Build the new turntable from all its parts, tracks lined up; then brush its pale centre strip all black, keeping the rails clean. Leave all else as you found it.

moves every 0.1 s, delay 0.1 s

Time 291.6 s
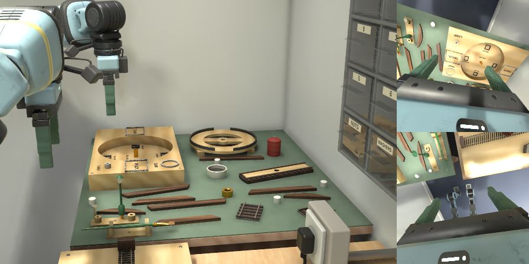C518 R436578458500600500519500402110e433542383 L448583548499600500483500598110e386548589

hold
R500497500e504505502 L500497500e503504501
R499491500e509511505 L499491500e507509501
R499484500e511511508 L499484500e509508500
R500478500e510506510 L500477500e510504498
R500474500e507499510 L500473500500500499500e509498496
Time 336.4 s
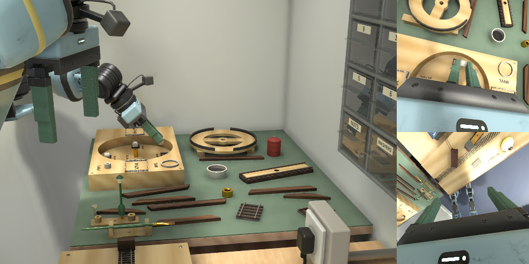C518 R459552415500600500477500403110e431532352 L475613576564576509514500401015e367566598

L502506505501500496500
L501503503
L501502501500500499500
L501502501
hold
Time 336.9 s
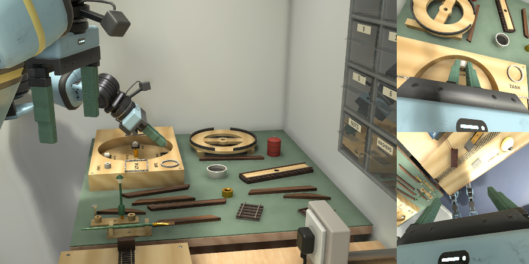C518 R459552415500600500477500403110e431532352 L476617580570571510514501401015e365569596

hold
hold
L500505499
L500511498
L500512498e499508499
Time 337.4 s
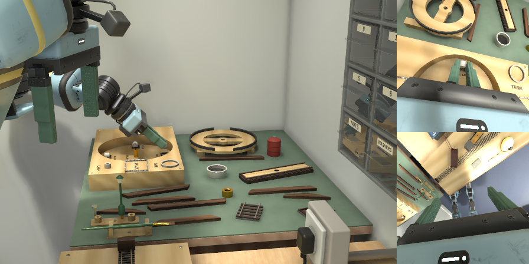C518 R459552415500600500477500403110e431532352 L476618580570571510514500401015e365569596

L500509499
L500505500
L500503500500500500510
L500502500500500500507
hold
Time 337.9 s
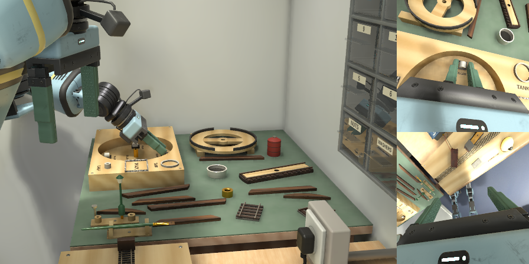C518 R459552415500600500477500403110e431532352 L476622579570571510514500401025e365571596

hold
hold
hold
L500494500
L500488499
L502485497499495503500
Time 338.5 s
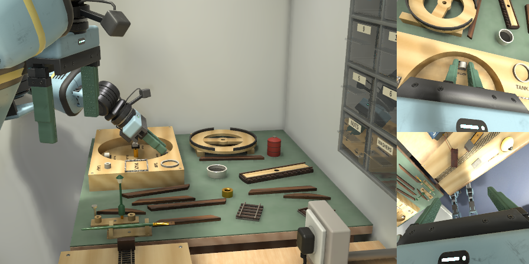C518 R459552415500600500477500403110e431532352 L476620579570571510514501401022e365571596

L504485495498490506503e521501507
L508485490497486508500e533502511
L509485487497484509504e546496512
L511486484497484509500e554491511
L512489482496484509504e558490507
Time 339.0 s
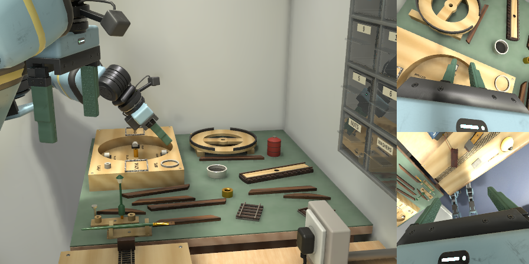C518 R459552415500600500477500403110e431532352 L480612574557579521535499406029e379569600

L513491480496483510500
L514492479495483509503
L514493478494484508500
L514493478494484508500
L511494482495487507500
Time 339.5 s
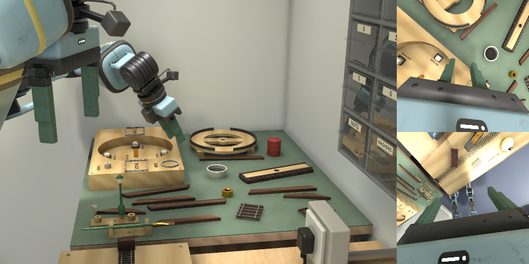C518 R459552415500600500477500403110e431532352 L487608563535589528562500422036e409561602

L508496487496491504500
L504498494498495502500
hold
hold
hold
B504498500
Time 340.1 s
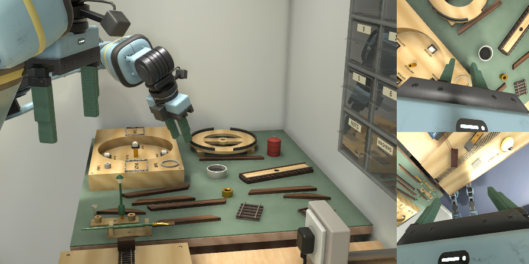C518 R459552415500600500477500403110e431532352 L490606559527592527571500430036e422556599

B514491500
B527483501
B535479501
B534479501
B523485500
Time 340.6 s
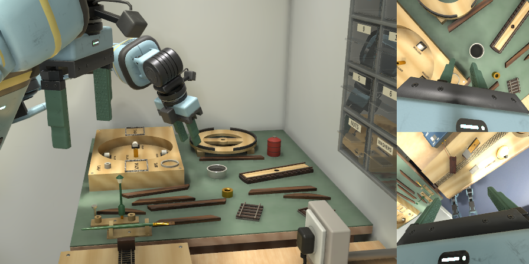C518 R469552405500600500477500403110e442532341 L500606549527592528571500430036e432557588

L498500502
hold
hold
hold
hold
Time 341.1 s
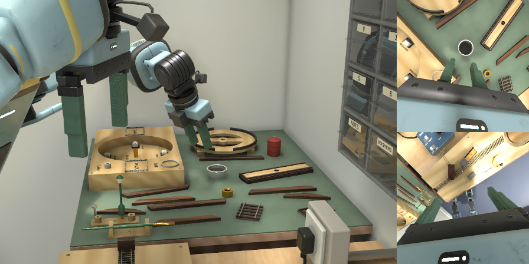C518 R471552403500600500477500403110e444532339 L502606546527592527571500430036e434556586

hold
hold
hold
L500500500
hold
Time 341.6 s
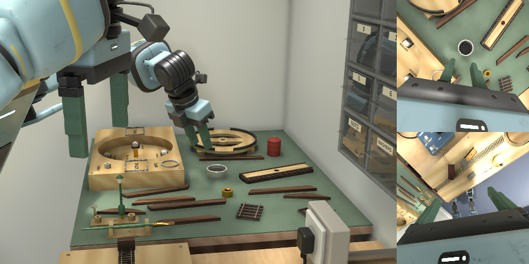C518 R471552402500600500477500403110e444532339 L503606546527592527571500430036e434556586

L501500499500499500500
L503502495498496502500
L506505490496493503500
L509508485495489505500
L511511482493486506500
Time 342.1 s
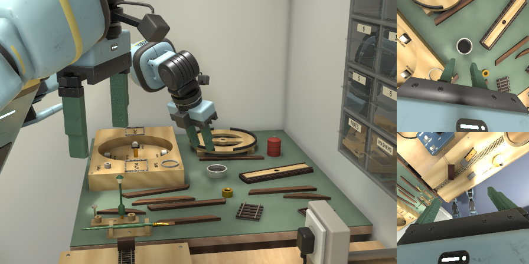C518 R471552402500600500477500403110e444532339 L504607544523594526575500434036e438555585

L512512480492484506500
L512512480491484505500
L513512480491485504500
L513513480491485504500
L513513480491484504500
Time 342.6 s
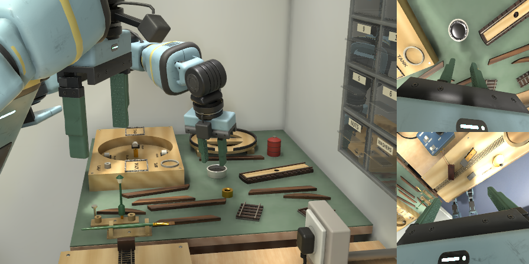C518 R471552402500600500477500403110e444532339 L511614533507598516591500458036e452552578

L512513480491485503500
L511512483492487502500
L509510487493490501500
L506507491495493500500e506497496
L503504495497496500500e502497498
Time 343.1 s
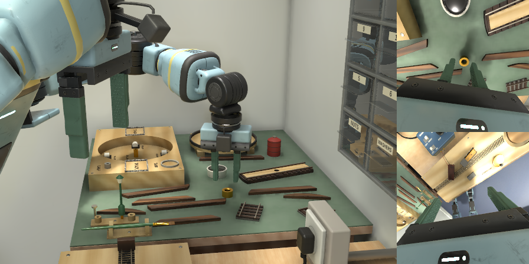C518 R471552402500600500477500403110e444532339 L517620524499600502598501482036e460552573

L501502498
L500502499499499500500
hold
L500501500
hold
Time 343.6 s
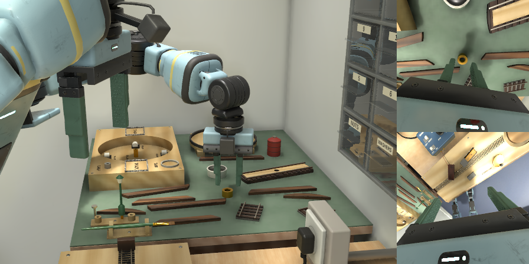C518 R471552402500600500477500403110e444532339 L518622522500600499599500487036e460552572

hold
L500507501501500501500
L499514502
L499516502501500501500
L500513502
L500507501
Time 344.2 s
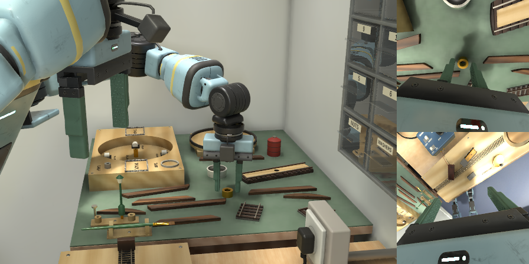C518 R471552402500600500477500403110e444532339 L517627523498600500599502487036e461553571

L500502500
hold
L500500500500500500484
L500500500
hold
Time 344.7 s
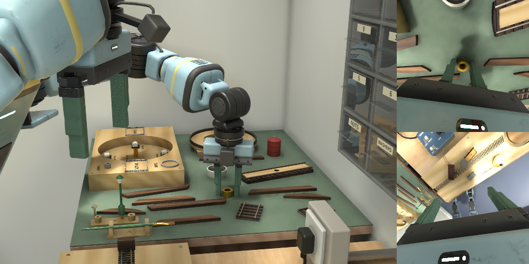C518 R471552402500600500477500403110e444532339 L517628523498600500599502487026e461553571

hold
L500498500
L500495500
L500492500
L500491500
L500494500
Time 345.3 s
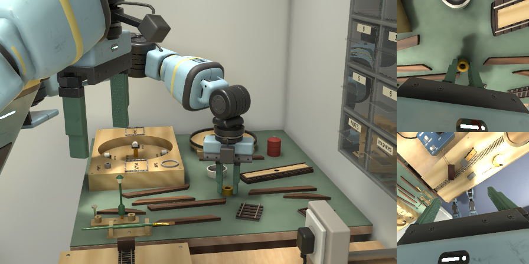C518 R471552402500600500477500403110e444532339 L517626523498600500599502487025e461553572

L500497500
hold
L500500500
hold
L498496502500499500500
L494487506500496500500
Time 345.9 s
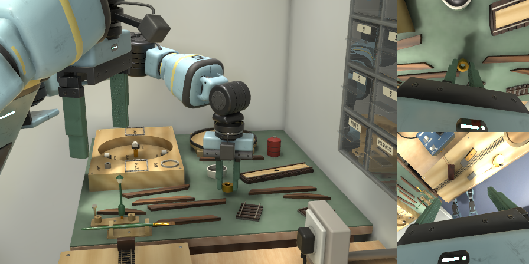C518 R471552402500600500477500403110e444532339 L517625523498600500599502487025e460553572

L485479513500492500500
L475475522500488500500
L467479530500485500500
L463487534500485500500
L461495535500486501500
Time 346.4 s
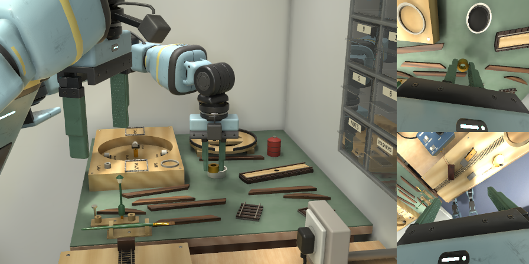C518 R471552402500600500477500403110e444532339 L507615532499600500600501504025e448553580

L461499536500486501500
L461500536500486500500
L461500536500487500500e446518510
L460500536500487501500e446519506
L461501535500486501500e446518502
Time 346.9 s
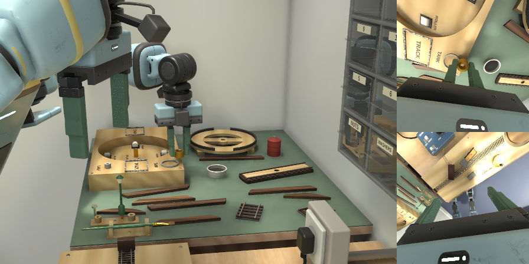C518 R471552402500600500477500403110e444532339 L486613551499600500595501530025e419561589

L462501535500486500500e449516497
L461501535500487500500e447513494
L463502533500488501500e454507492
L468504529501489501500e462497492
L477504521501492500500e472495493
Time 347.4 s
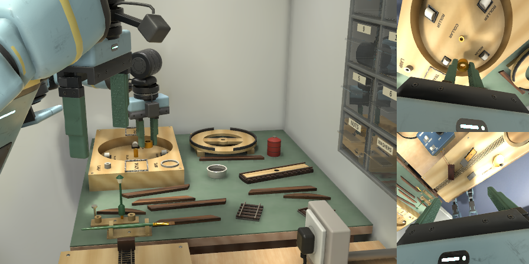C518 R471552402500600500477500403110e444532339 L465614570499600499585502553025e391569587

L486504513500495500500e482498495
L493503507500497500500e491500497
L497502504
L499501502
L499501501
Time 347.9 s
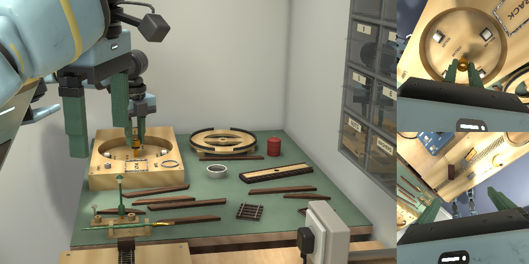C518 R471552402500600500477500403110e443531339 L457616577499600499580501561025e381567585

hold
hold
hold
L500504499500499500500
L501508499
